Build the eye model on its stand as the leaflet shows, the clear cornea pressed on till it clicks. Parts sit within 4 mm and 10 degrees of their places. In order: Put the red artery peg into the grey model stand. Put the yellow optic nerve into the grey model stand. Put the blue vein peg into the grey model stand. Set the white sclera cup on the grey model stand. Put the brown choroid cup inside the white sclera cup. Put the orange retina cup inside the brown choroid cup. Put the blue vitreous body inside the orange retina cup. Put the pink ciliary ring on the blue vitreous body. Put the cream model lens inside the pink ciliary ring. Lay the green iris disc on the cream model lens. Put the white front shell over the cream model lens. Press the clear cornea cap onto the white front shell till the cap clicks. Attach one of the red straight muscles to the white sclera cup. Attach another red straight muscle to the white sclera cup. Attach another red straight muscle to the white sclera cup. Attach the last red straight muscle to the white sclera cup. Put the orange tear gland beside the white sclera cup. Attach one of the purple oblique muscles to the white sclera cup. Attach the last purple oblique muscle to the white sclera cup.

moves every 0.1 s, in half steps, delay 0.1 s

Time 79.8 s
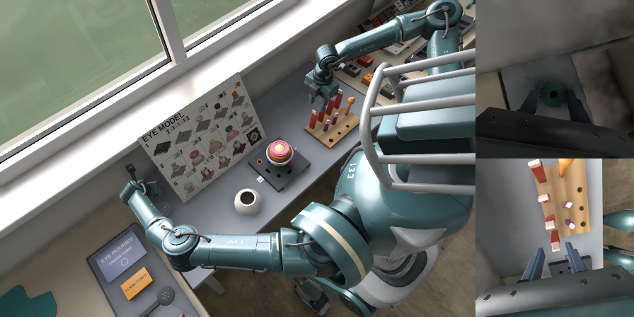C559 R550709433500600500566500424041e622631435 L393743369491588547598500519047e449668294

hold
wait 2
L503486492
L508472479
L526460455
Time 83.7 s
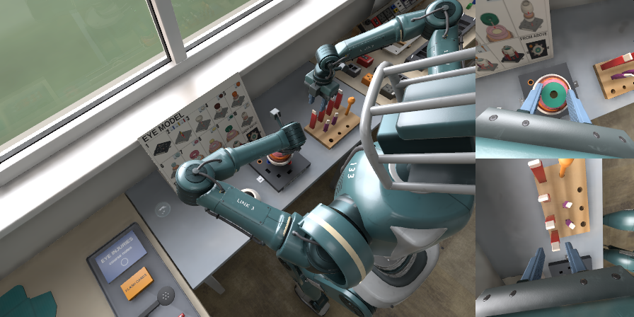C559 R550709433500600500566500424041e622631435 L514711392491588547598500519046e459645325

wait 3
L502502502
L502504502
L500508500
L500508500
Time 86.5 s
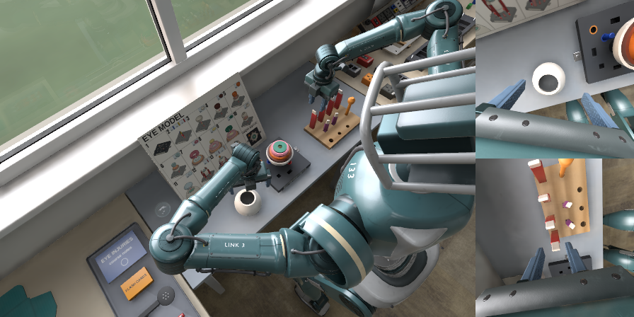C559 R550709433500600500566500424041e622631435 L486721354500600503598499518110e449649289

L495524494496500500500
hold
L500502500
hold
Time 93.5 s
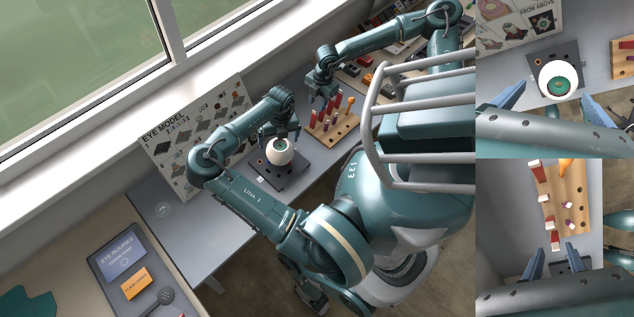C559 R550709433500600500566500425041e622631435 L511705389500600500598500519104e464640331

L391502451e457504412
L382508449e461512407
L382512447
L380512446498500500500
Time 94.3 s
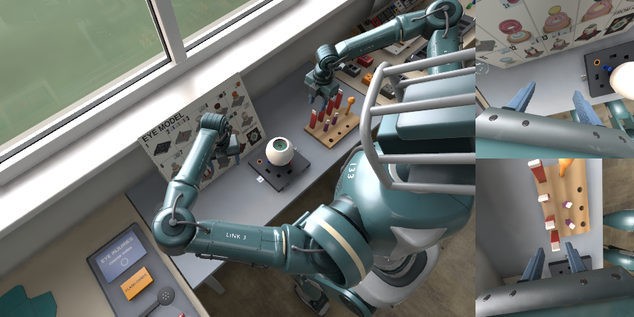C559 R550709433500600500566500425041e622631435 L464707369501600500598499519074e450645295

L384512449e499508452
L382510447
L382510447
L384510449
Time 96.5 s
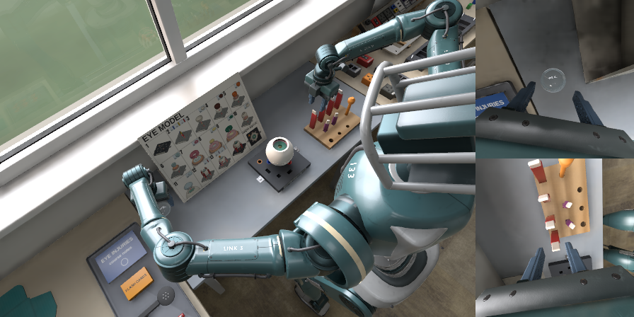C559 R550709433500600500566500425041e622631435 L408733347500600500598500519074e449659287

L492522505
L492534505
L496540502
L498534500500500502500
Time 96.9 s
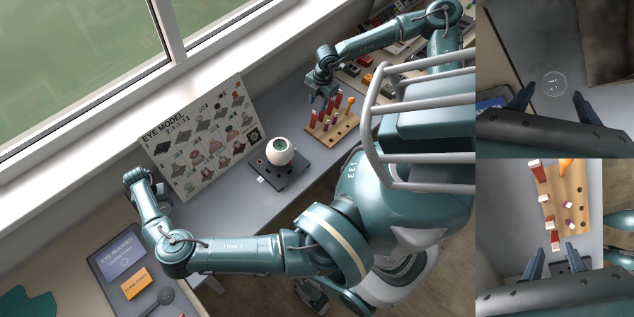C559 R550709433500600500566500425041e622631435 L406737347501600500598500519074e449661290

L498522500
L500510500
L500504500
hold
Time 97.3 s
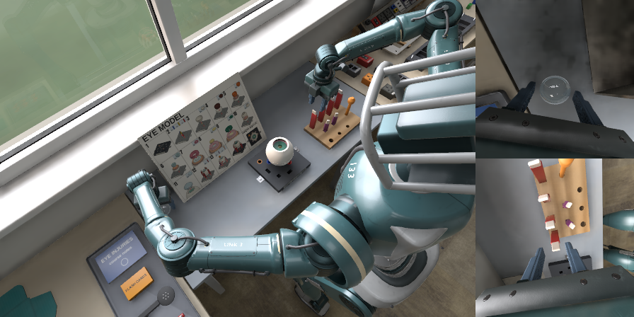C559 R550709433500600500566500425041e622631435 L406742348500600500598500519074e449663291

L500500500500500500472
hold
hold
hold
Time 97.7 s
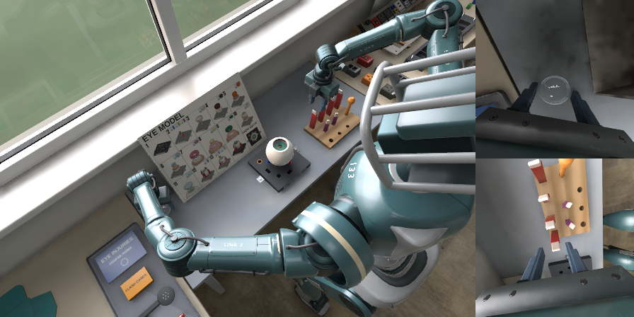C559 R550709433500600500566500425041e622631435 L406742348500600500598500519061e449663291

hold
hold
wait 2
R500514502500502500500 L500484498
R502532502500504500500 L503468494
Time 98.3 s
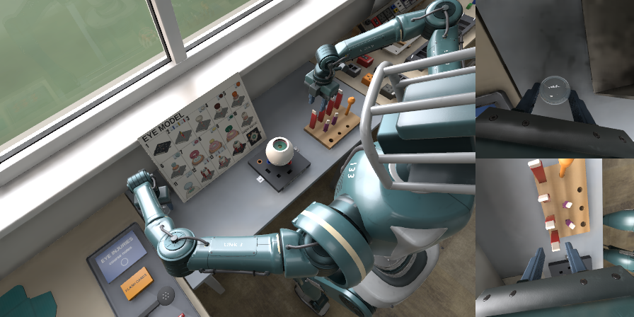C559 R550709433500600500566500425041e622631435 L406742348500600500598500519056e449663291

R502546502e495528511 L520454478
R502550500e495538513 L538452460
R500542500e497532510 L554458454
R500528500502500500469 L567466463
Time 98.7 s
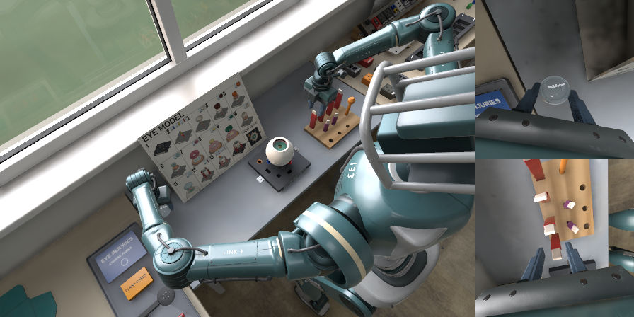C559 R551717433500600500564499423041e621636437 L410734343499600500598501519056e449659282

R500516500 L587468489
R500506498500500500500 L604466518
L611464541e500480504
L610464553
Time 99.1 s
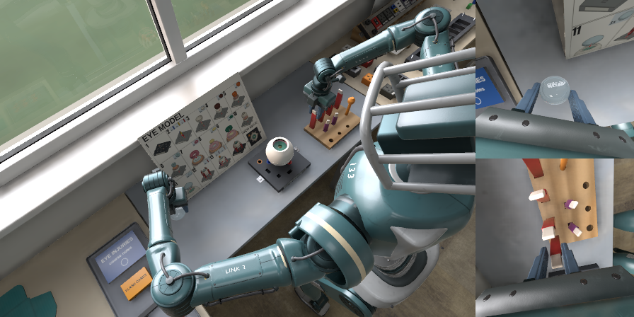C559 R551721433501600500564500423022e620638437 L428727340499600500598501519056e451656270

L609466562
L607468564
L607468566
L607466566
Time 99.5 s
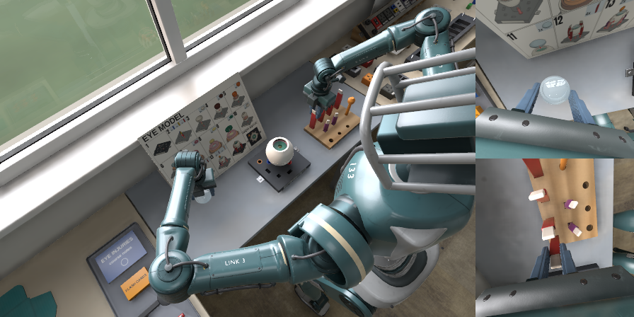C559 R551721433501600500564500423021e620638437 L450720352499600500598501519056e450652278

L605466564e500474580
L607466566e505470588
L605468564500500498500e511472591
L607468564e520474599
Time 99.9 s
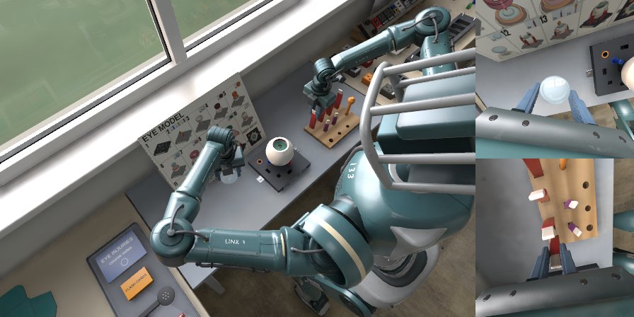C559 R551721433500600500564500423021e620638437 L473712365499600499598501519056e450647295

L605466564
L605466564
L600470560
L594476557
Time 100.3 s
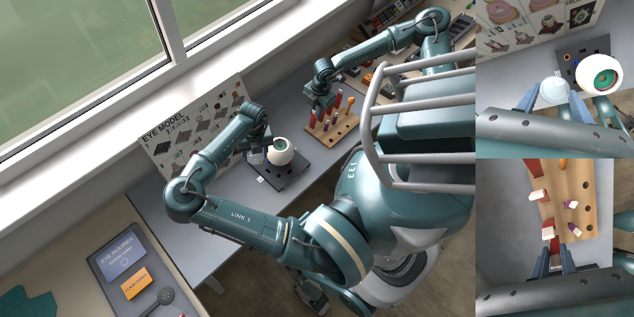C559 R551721433501600500564500423021e620638437 L495705379500600499598501519056e455642316

L579488548
L562502538
L538516522
L517520510
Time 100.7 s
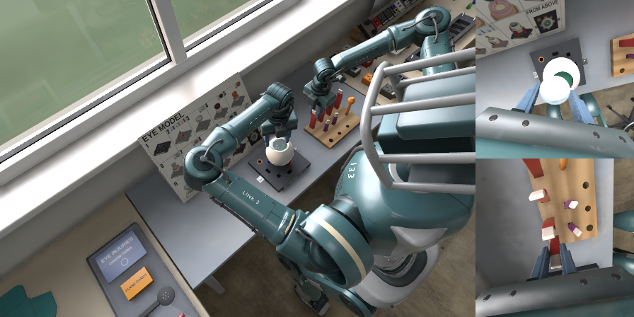C559 R551721433500600500564500423021e620638437 L512703389500600499598501519056e464640332

L504516504
hold
hold
hold
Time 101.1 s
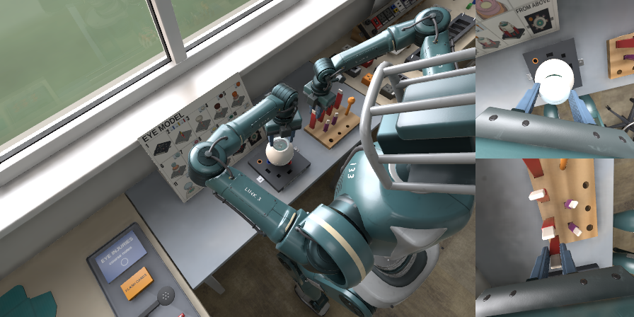C559 R551721433500600500564500423021e620638437 L515706390500600499598500519056e466641334

L498502500
L498504502
L498508502
L498508500
hold
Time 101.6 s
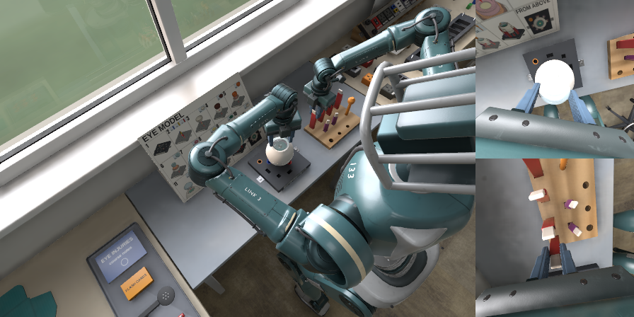C559 R551721433500600500564500423021e620638437 L514706391500600499598500519056e466642335

L500502500
hold
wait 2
Le502494500
L500504500
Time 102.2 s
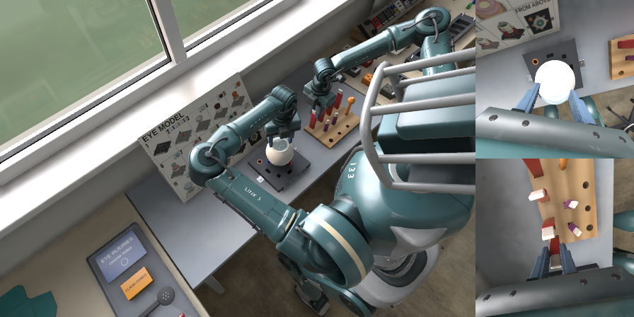C559 R551721433500600500564500423021e620638437 L514707390500600499598500519056e465642335

L500506500
L500508500
L500506500
L500504500
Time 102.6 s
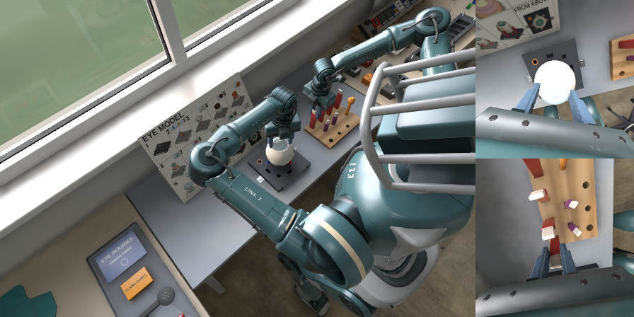C559 R551721433500600500564500423021e620638437 L514708391500600499598500519056e466642335

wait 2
L500506500
L500510500
L500514500
L500516500
L500518498
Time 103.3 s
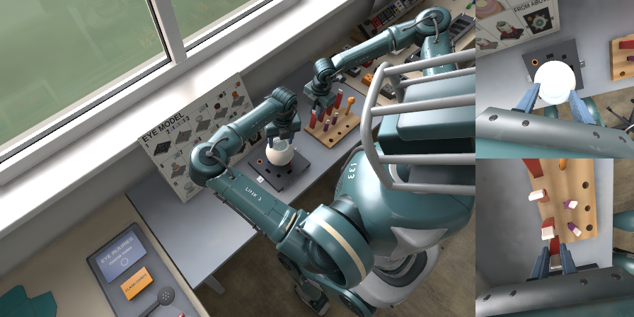C559 R551721433500600500564500423021e620638437 L514709391500600500598500519056e466642335

L500520498
R500500502
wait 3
L500514498
L500510498
L500506498
L500500498
L500496500
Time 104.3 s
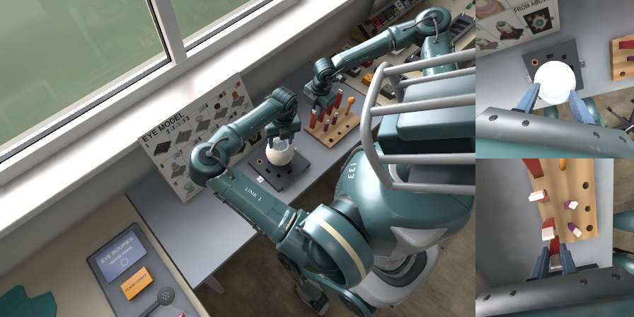C559 R551721433500600500564500423021e620638437 L514709391500600500598500519056e466642335

L500494500
L500494500
L500496500
hold
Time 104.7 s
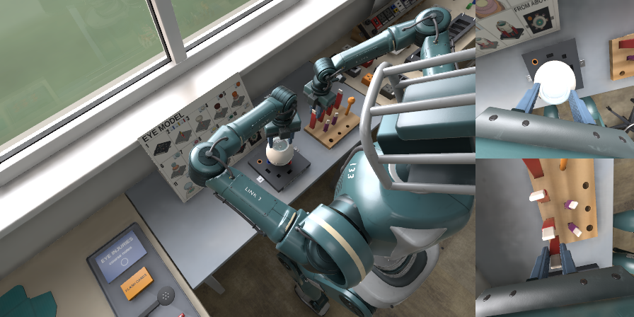C559 R551721433500600500564500423021e620638437 L514708390500600499598500519056e466642335

hold
L500504500
L500508500
hold
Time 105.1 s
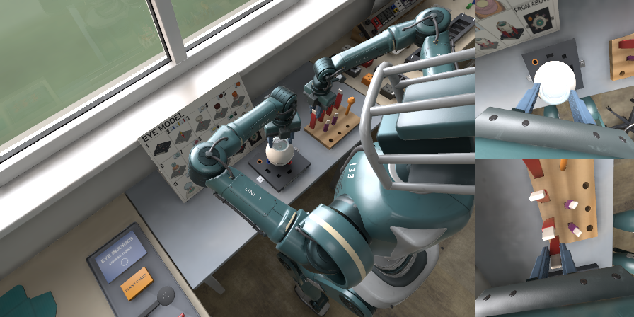C559 R551721433500600500564500423021e620638437 L514709390500600499598500519056e466642335

hold
L500502500
hold
L500502500500500500512
hold
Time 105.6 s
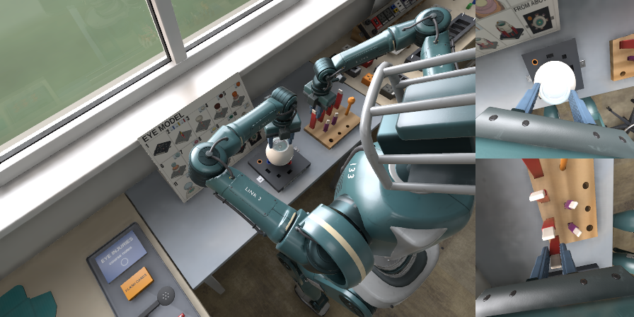C559 R551721433500600500564500423021e620638437 L514709391500600499598500519056e466642335

hold
hold
R500498500 L500498500
R500488500 L500484500
R500476500 L498468498
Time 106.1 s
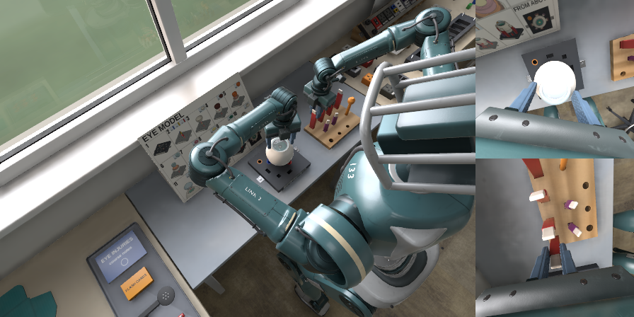C559 R551721433500600500564500423021e620638437 L514709390500600499598500519068e466642335

R498466498 L493452491
R493460493 L484448478500500500532
R479462472 L463458449
R463470449 L442472421
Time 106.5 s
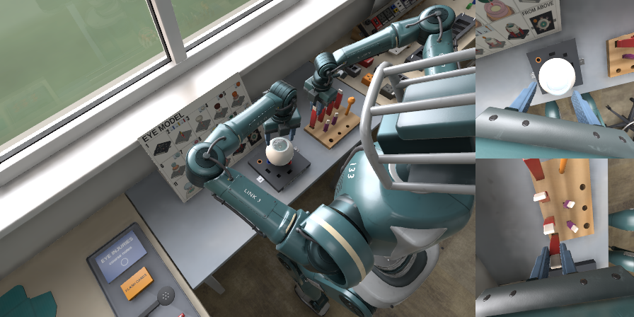C559 R550715433500600500564500423021e621636437 L513700388500600500598500519069e464638331

R443484427500498500500 L428484403e449496389
R433496414 L424492399e454502376
R431504412 L423496395e463512369
R436510418 L421496393e472522360
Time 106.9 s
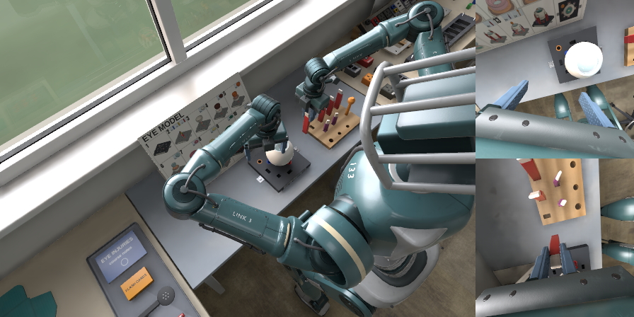C559 R539711419500600500565500424021e609632435 L499696370500600500598500519100e455637310

R445512433498498500500 L423494395e486526361
R457516450 L423494397e498534359
R469516467 L426496399e513534366
R480514480 L430496404
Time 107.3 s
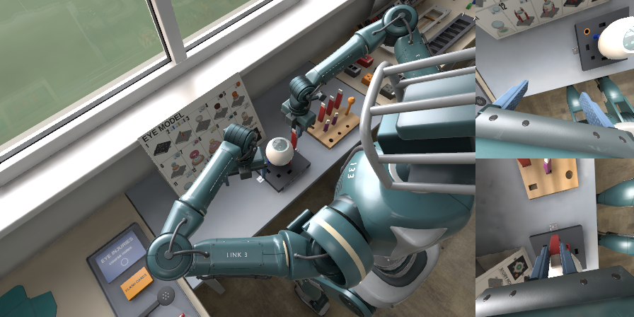C559 R528713405501600500566499424021e592631432 L483695348500600500598500519100e451643280

R491508491 L440496420
L453498436
L465498455
L477498470500500500500
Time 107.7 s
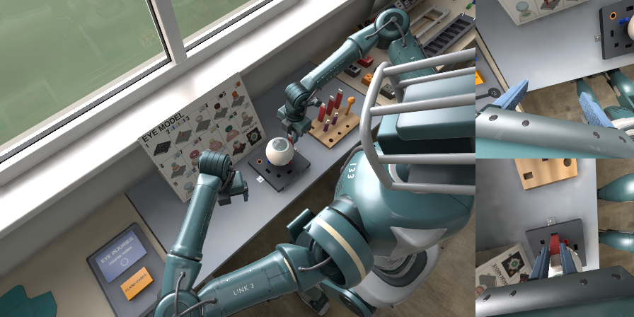C559 R525715402500600500566500424021e588632431 L470694331500600500598500519100e456650258

L489500487
hold
L500500500
hold
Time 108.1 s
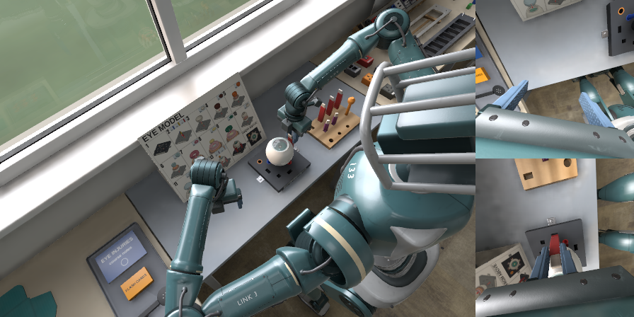C559 R525715402500600500566500424021e588632431 L467694327500600500598500519100e458652253

hold
R500502500502502502500
R502506500504502502500
R502510500
R500510500
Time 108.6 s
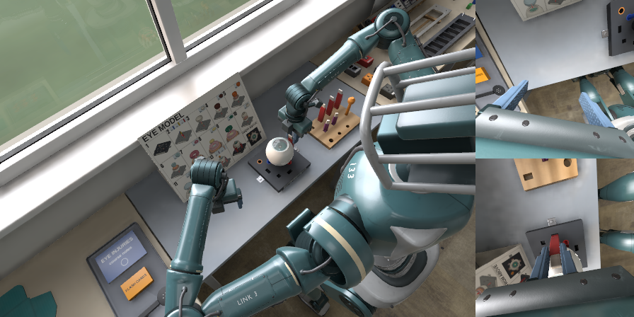C559 R525716402500600502565501424021e588632431 L467694327500600500598500519100e458652254

R500510500500500502500
R500510500
R500510500
R500508500
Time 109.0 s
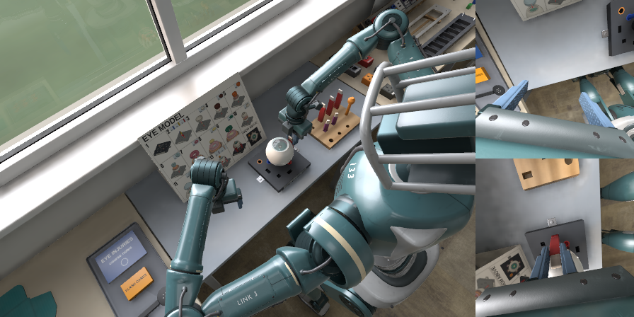C559 R525718402499600502565502424021e588633431 L467694327500600500598500519100e458652254

R500508500
R500510500
R500510500
R500508500
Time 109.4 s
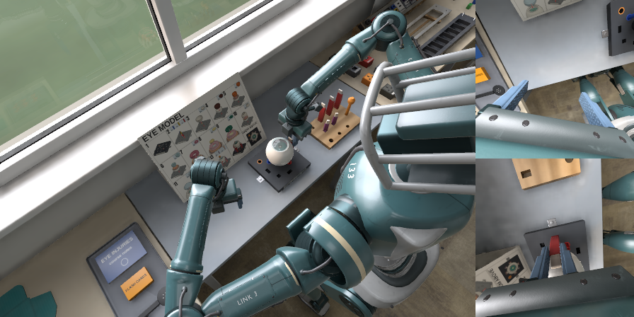C559 R525720402499600502565502424021e587634431 L467694327500600500598500519100e458652254

R500506500
hold
hold
R500502500500500500511
hold
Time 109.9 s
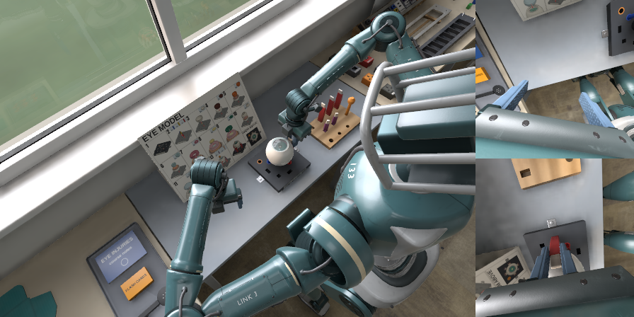C559 R525721402499600502565502424021e587634431 L467694327500600500598500519100e458652254

hold
hold
R500492500
R500478500
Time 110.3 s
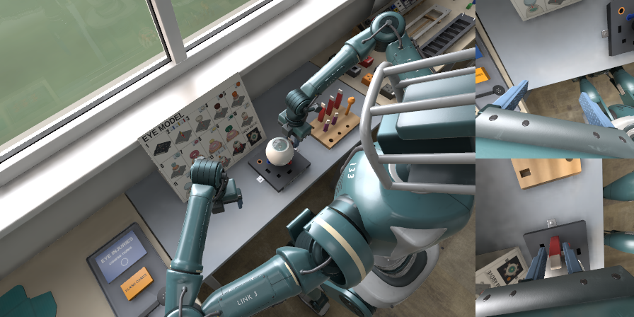C559 R525721402499600502565502424032e587635431 L467694327500600500598500519100e458652254

R500458500
R502442502e515466492
R509440511500500500508
R523450526
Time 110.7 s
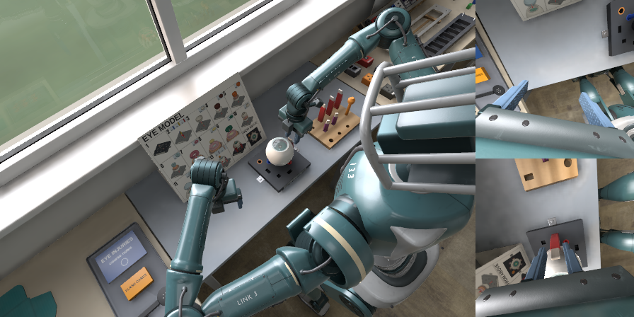C559 R525713402499600502565502424032e589630430 L467694327500600500598500519100e458652254

R543470548
R561486570498500498500
R575500587
R582508592
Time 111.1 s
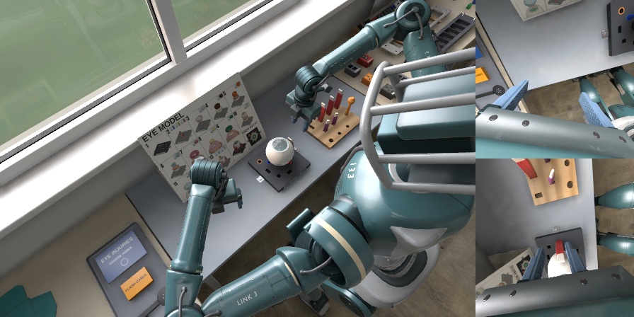C559 R533706411499600501565502424040e602628433 L467694327500600500598500519100e458652254

R579510589
R575510585500498498500
R566508576e574520499
R553506563e556516496
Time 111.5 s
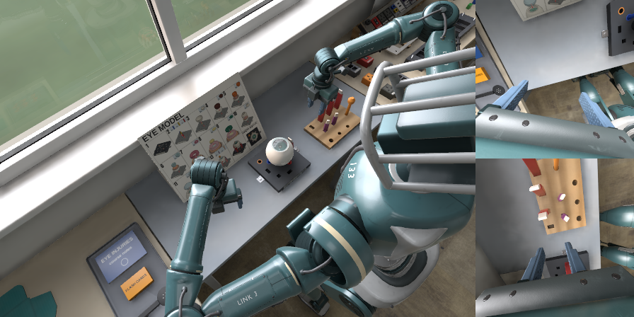C559 R550708430500600500565500424040e623634436 L467694327500600500598500519100e458652254

R541504546e540512496
R527504529e526506495
R516502519
hold
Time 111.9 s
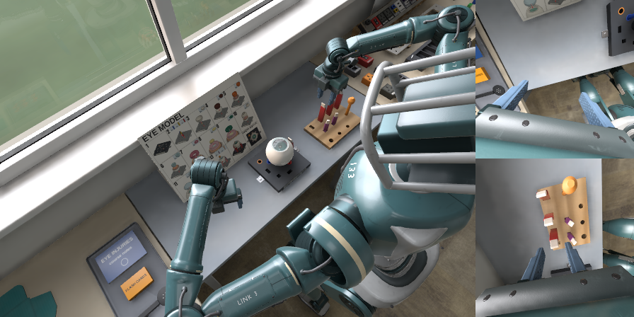C559 R560709440500600500566500424040e633636435 L467694327500600500598500519100e458652254

hold
hold
R500516500500502500500
R500532500
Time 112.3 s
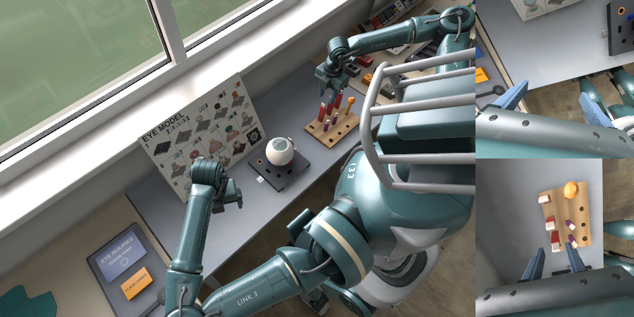C559 R560709441500600500566500424040e633636435 L467694327500600500598500519100e458652254

R500548498498502500500
R500550498e495534511
R500544500e497530508
R500528500e494516505
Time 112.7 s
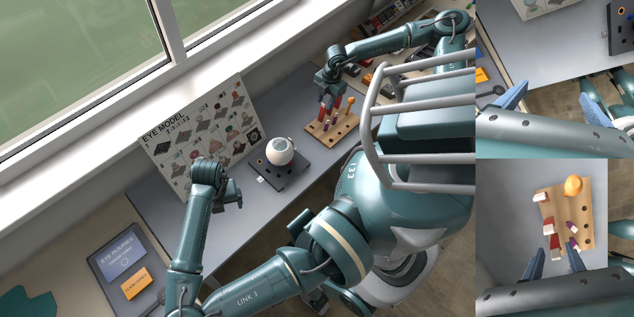C559 R560717441500600499565499424040e632641436 L467694327500600500598500519100e458652254

R500514500e498508502
hold
hold
R500500500500500500470
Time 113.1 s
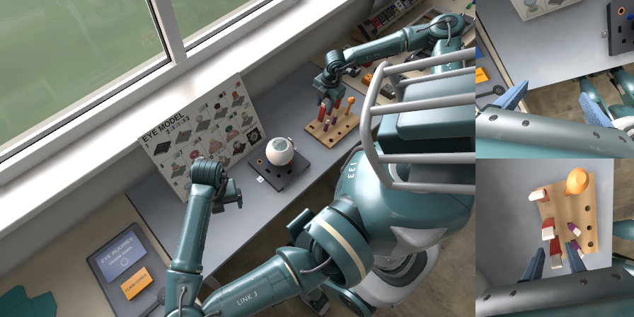C559 R560721441500600499565499424040e632643437 L467694327500600500598500519100e458652254

hold
hold
hold
hold
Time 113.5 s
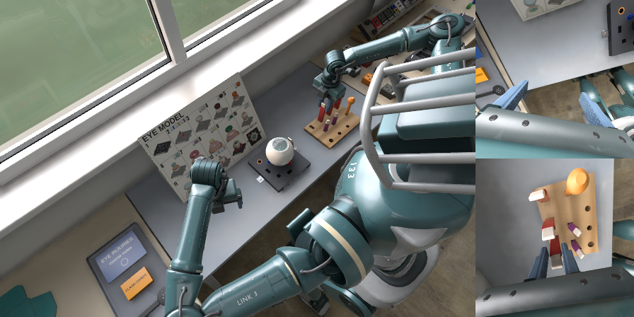C559 R560721441500600499565499424022e632643437 L467694327500600500598500519100e458652254

hold
hold
hold
R500486500
R498472500
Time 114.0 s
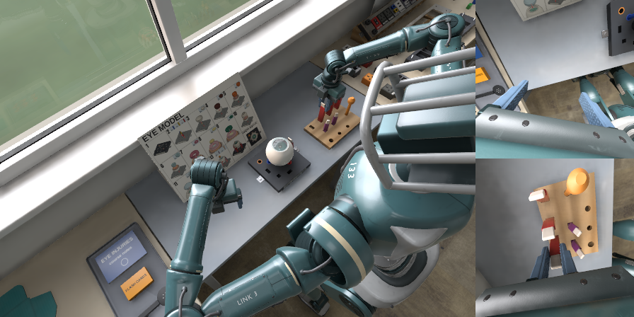C559 R560721441500600499565499424021e632643437 L467694327500600500598500519100e458652254

R494458497500496500500
R483454490500490500500
R455460470500472500500
R425470453500450500500
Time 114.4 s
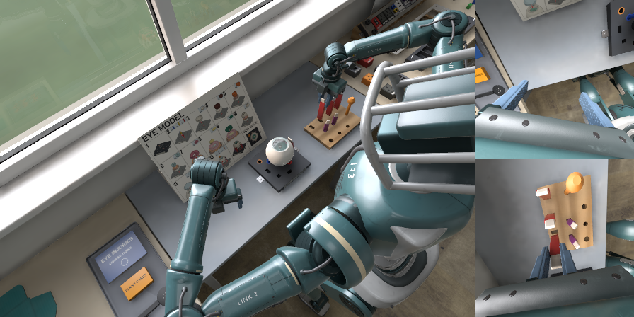C559 R558713440500600499569500427021e632641436 L467694327500600500598500519100e458652254

R410486443500432500500
R406494439500424502500e400486500
R408500441500420502500
R412498444500420502500
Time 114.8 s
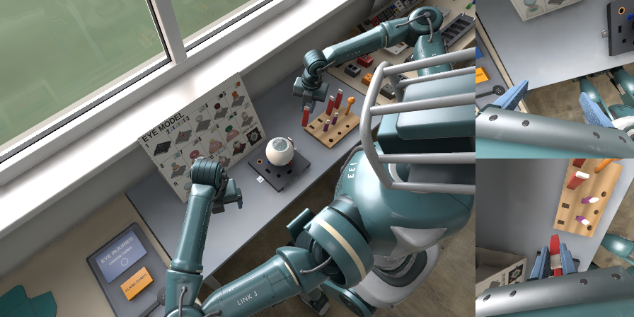C559 R539710428501600500595499469021e614637437 L467694327500600500598500519100e458652254

R412500446500418502500
R412500446500418502500
R410502443500422502500
R410504441500426502500
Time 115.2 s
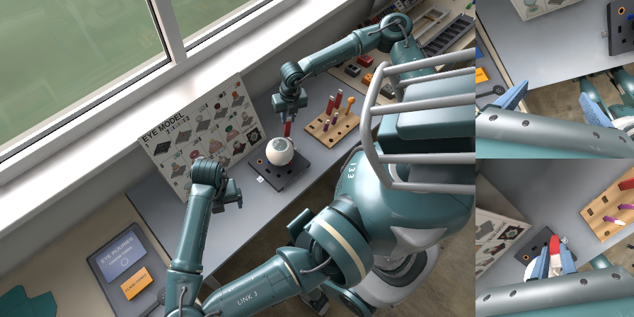C559 R520710416501600500596499528021e594638435 L467694327500600500598500519100e458652254

R420510446500438502500
R437520452500454502500
R463526468500474502500
R484526481500488500500
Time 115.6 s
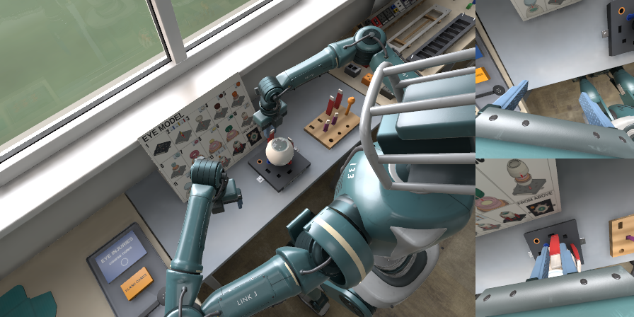C559 R504713405500600500577500564021e576642428 L467694327500600500598500519100e458652254

R497516494
hold
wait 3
R500502498
R500504496
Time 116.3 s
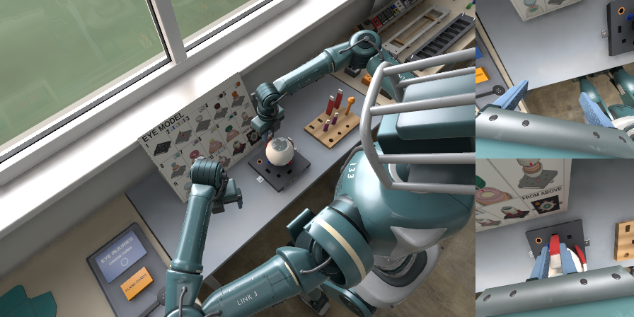C559 R504716404501600500575499566021e573645427 L467694327500600500598500519100e458652254

R500508496502500498500
R500510498
R500512500
R500512502
